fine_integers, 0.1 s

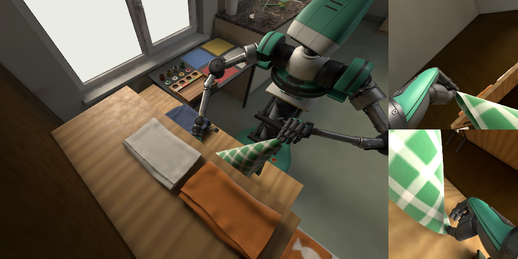R 701 -178 23, 36 22 -91, 79 45 42, 20, tips 15 30 124, 21 65 125, 4 65 126, -12 65 121, -28 68 109. L 551 127 396, 100 -6 0, 2 21 -98, 0, tips 13 -49 122, 22 -52 126, 2 -51 128, -12 -47 122, -28 -49 109. Base. Camera 994 158 949, -39 -43 -81, -69 72 -6
70076,-17793,2346,14466,24943,5578,2013,1498,2953,12449,2064,6458,12530,408,6475,12552,-1238,6512,12143,-2759,6755,10891,55097,12691,39593,-10111,13385,-10943,0,1257,-4888,12214,2164,-5205,12617,220,-5051,12777,-1231,-4665,12176,-2804,-4923,10904,0,0,0

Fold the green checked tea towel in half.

70131,-17879,2013,14455,24935,5565,2681,1266,2337,12529,2064,6469,12471,408,6485,12578,-1240,6507,12146,-2752,6740,10889,55181,12664,39565,-10117,13390,-10934,0,1674,-5989,11769,1981,-3884,12130,466,-4065,12212,-1231,-4660,12177,-2794,-4990,10903,-8,0,-1
